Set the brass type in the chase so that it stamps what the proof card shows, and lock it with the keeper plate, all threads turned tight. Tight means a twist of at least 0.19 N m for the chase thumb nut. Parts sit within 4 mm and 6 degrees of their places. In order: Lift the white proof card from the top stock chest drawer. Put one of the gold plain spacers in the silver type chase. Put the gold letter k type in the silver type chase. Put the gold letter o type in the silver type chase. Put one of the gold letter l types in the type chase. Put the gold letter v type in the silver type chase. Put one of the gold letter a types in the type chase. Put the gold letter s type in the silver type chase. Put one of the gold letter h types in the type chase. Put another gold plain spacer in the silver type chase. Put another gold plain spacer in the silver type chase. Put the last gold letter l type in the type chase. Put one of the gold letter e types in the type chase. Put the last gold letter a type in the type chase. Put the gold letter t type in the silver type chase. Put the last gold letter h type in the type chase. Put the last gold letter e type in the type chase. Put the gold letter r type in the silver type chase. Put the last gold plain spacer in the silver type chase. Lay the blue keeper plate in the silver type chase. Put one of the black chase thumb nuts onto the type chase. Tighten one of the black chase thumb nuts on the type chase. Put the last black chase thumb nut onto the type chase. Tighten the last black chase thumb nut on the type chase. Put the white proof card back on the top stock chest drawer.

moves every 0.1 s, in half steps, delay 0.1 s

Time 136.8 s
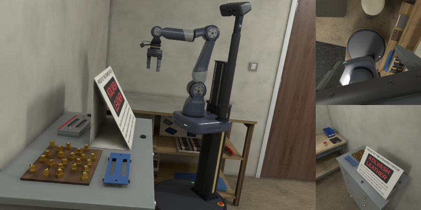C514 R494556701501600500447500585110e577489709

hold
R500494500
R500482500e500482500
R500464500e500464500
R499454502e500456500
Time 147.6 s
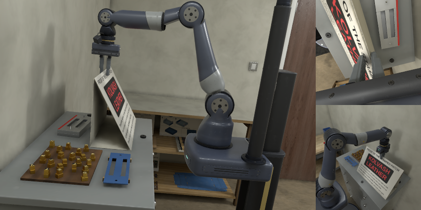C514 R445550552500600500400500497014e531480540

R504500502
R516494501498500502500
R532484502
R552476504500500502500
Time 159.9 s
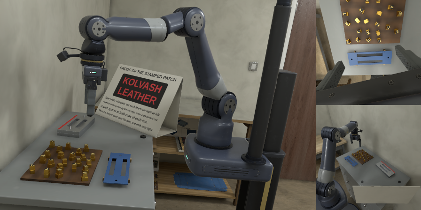C514 R452562457500600500470500596110e525488504

B498518500
B497531501
B497536501
B498530501
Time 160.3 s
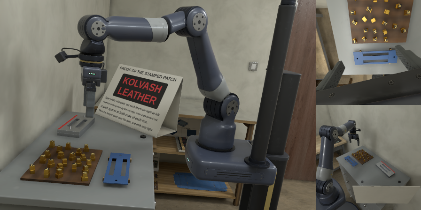C514 R453562448499600500470500595110e526488497

B499514500
hold
hold
hold
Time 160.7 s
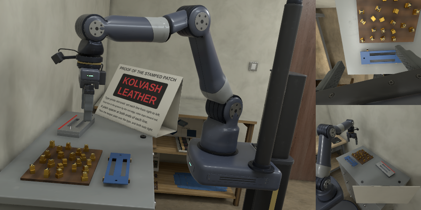C514 R454562443499600500470500595110e527488489

hold
hold
hold
R496516508500498500460
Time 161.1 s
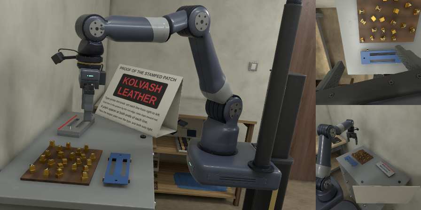C514 R454562442500600500470500595110e527488489

R489534515500498500460
R477558523500496500460
R467578530500492500460
R460592536500492500460
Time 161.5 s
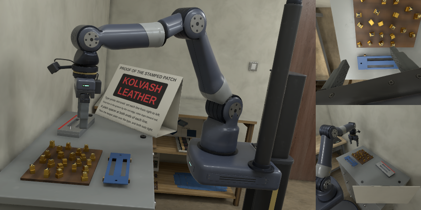C514 R450571445500600500467500595085e524490489

R458596536500492500460
R459592534500492502460
R463586532500492502462
R473566525500494500500
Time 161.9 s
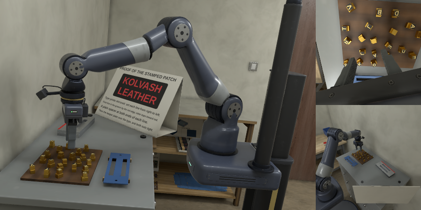C514 R440592452500600500461500592049e514498488

R483542519500496500500
R494518510
R500506504
hold
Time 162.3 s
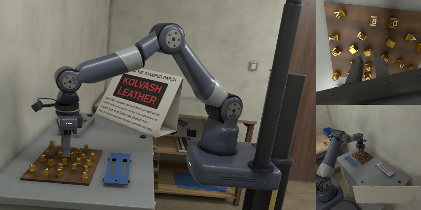C514 R436600455500600500459500591024e508503488

hold
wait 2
R504500504498500500494
hold
hold
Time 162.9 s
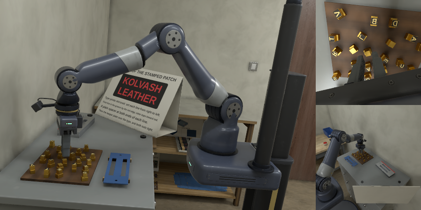C514 R436600455500600500459500591018e508503489

hold
R502506502
R502518500500500502500
R502526500
R504528502
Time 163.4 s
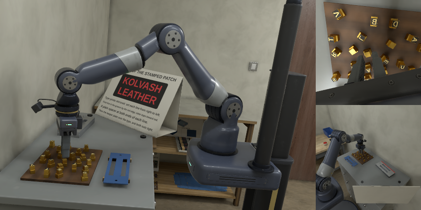C514 R436601455500600500459500591018e508504488

R504520504
R502510504
R502504502500500500490
hold
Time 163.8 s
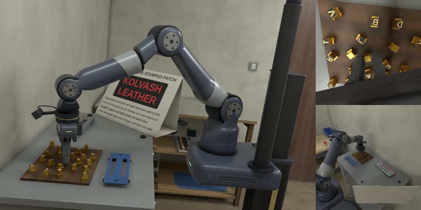C514 R436606455500600500459500591018e507505488

hold
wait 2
R504500502500500500496
R504494502500500500504
R504486502
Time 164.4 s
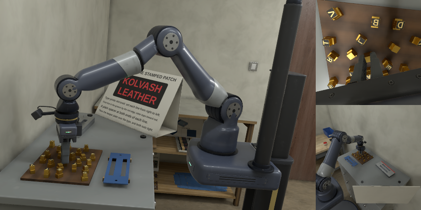C514 R436606455500600500459500591011e507506488

R502474504
R502462504
R501460512500496500500
R499468526500492500500
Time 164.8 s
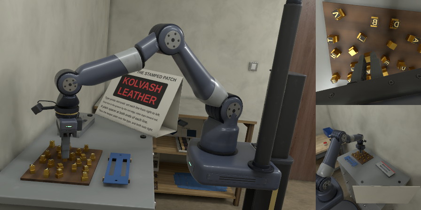C514 R436601455500600500459500591011e508504488

R494474552500486500500
R490482581500478500500
R485488601500472500500
R481494611500468500500
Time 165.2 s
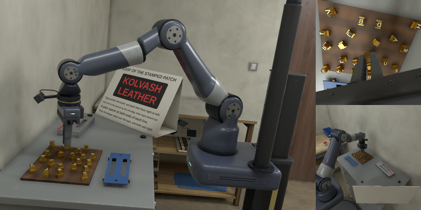C514 R434595466500600500449500586011e509500494

R481498613500466500500
R481500613500466502500
R481500613502468502500
R481500613502468500500
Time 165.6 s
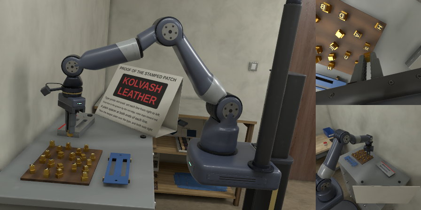C514 R430594490500600499429501570011e508498506

R483502613502466500500
R483502615500466500500
R481500613500466502500
R481500611502466502500
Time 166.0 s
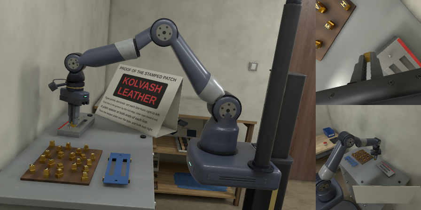C514 R425594515500600499414501550011e505499517

R483500611502466500500
R483500613502468500500
R483504611500468502500
R483506605500468502500
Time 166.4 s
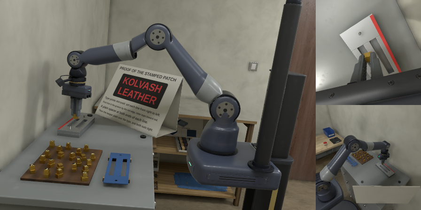C514 R420594540501600500404501527011e502504529

R486510589502474500500
R493514560502482500500
R497512532500490502500
R503504512500496502500
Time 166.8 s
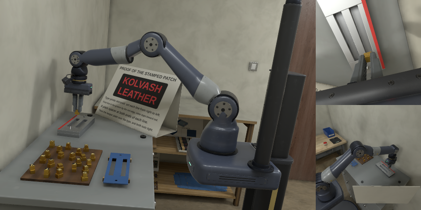C514 R417596559501600500400501508011e498511538

R504500502
hold
hold
R506508500
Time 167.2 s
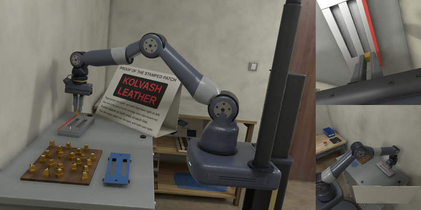C514 R416596560500600500400500506011e498512539

R508514500500502500500
R506516500
R504516500
R504518500
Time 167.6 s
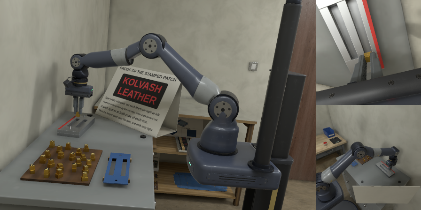C514 R417599560500600500400500507011e498512539

R504520500
R504520500
R504518500
R504512502
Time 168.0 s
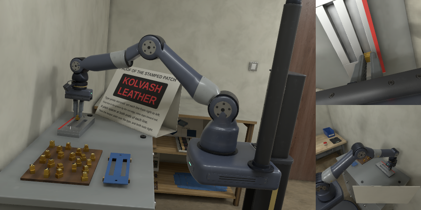C514 R417603560500600500400500507011e497514539

R504508502
R504506502
hold
hold
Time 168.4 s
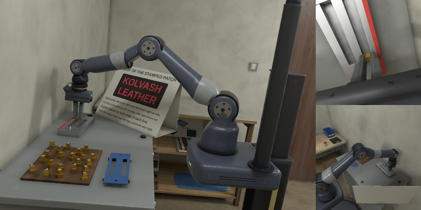C514 R417605561500600499400500507011e496515540

hold
R504500502502500500510
R504500502502500500507
hold
hold
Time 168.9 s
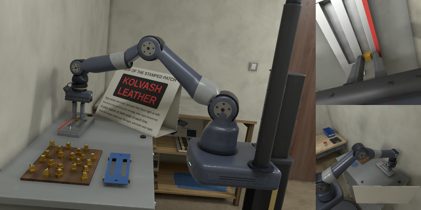C514 R417604561500600500400500507021e496515540

R504494500
R504480500
R508472492500506500510
R513472475498514500503
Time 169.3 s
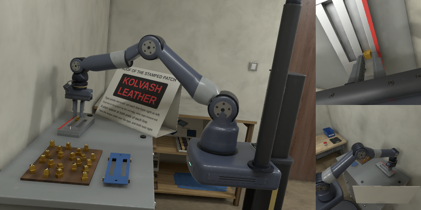C514 R417601561500600500400500507018e497514539

R520478449498528500500
R527482423500546500500
R534488402500558500500
R537494394500564500500
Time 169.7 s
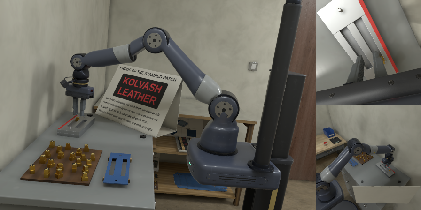C514 R421597548500600500406500533021e500506534

R539498390500566500500
R539500390498568500500
R539500392498568500500
R539500392498566500500
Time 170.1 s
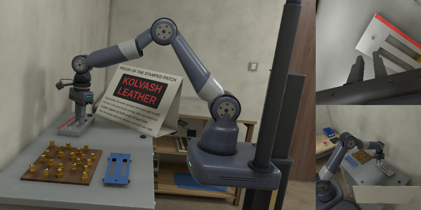C514 R429596524500600500434500575021e507498523

R539502392498566498500
R539502390498568498500
R537500390498568500500
R539500392498568500500
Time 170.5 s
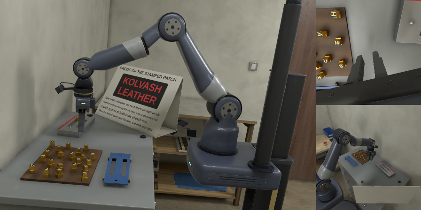C514 R437596500500600500478500598021e511494512

R539500394498568500500
R539500392498566500500
R537502390498566500500
R537502394498566498500
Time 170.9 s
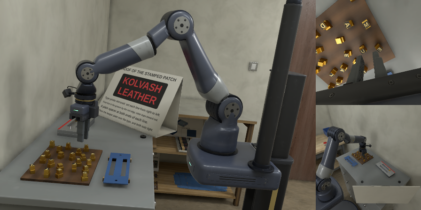C514 R444596476499600500528500596021e516492501

R537504398498566498500
R536508402498562500500
R530516419500552500500
R521522441500538500500
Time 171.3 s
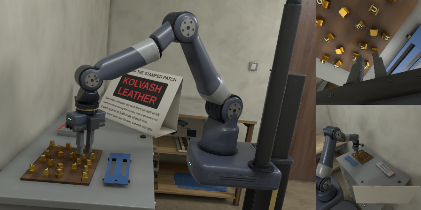C514 R452598453500600500569500572021e518494490

R513518469498522500500
R508508492
hold
hold
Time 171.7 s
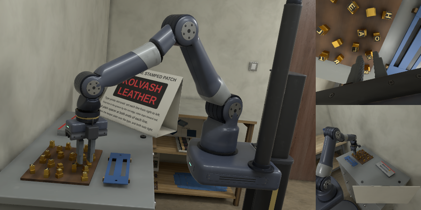C514 R454601447500600500579500562021e518496485

R502500502
R502506502500498500497
R504516502500496500500
R504522502
R504522502
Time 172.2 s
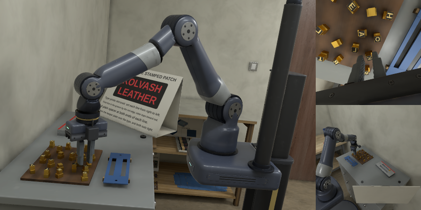C514 R454602447500600500578500563018e517497485

R504520502
hold
R502504502500498500491
hold
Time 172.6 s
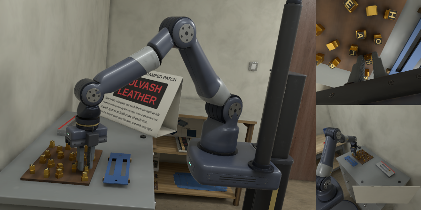C514 R454606447500600500577500563018e516498484

hold
R502500502500502500496
hold
R504500502500500502496
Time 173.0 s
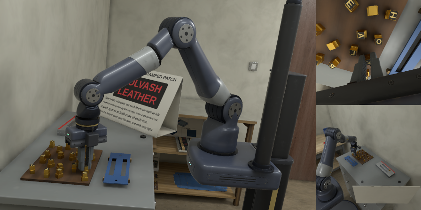C514 R454606447500600500577499563011e516498484

R504494502500500502504
R502486502
R502476504
R504464504
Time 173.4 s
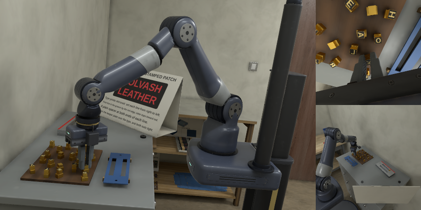C514 R454604447500600501577500563011e517498484

R501460512498494500500
R493466526500482500500
R484476555500468500500
R474480583500450500500
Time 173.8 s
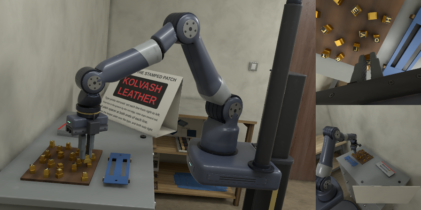C514 R453597449500600500573500568011e519494487

R467488606500436500500
R463494616502428500500
R463498618502426500500
R463500618502426500500
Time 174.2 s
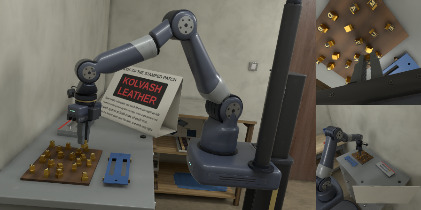C514 R446594470500600500536500593011e517492498

R461500620500426502500
R463500618500426502500
R461500618502426502500
R463502616502426502500
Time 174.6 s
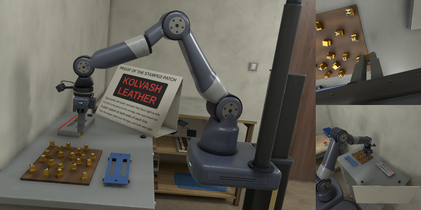C514 R437594496500600499481501598011e513492509

R463502618502426500500
R463500616502426500500
R461500616502426502500
R461502618502424502500
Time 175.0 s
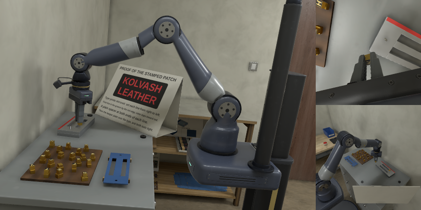C514 R428594521501600500432501573011e507497520

R465504616502426500500
R467508610500430500500
R472514589500442502500
R483520561502460502500
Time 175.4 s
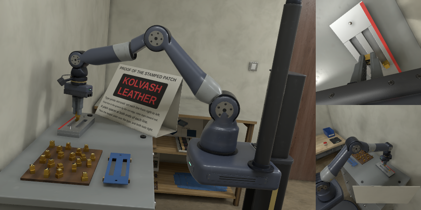C514 R419594547501600499404501526011e500506532

R492518534502476502500
R499508512
R504502502
hold
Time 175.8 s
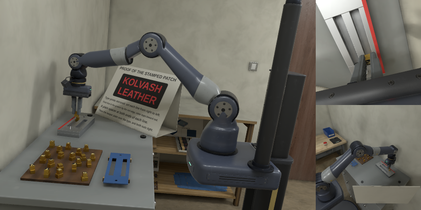C514 R416598556500600500400500506011e498511537

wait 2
R504500498
R504500496
R504500496
hold
